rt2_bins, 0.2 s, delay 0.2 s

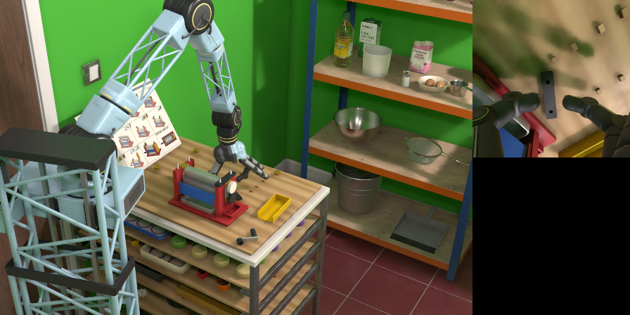R 599 -269 52, 4 -5 -100, 56 -83 7, 31, tips 0 -28 158, 30 125 157, 0 26 160, -30 123 159. Base. Camera -1330 -820 1347, 83 23 -51, 27 -96 0

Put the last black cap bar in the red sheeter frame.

0 128 128 119 128 128 128 202 128 128 128 128 128 128 128 128 128 128 128 128 128 128 128
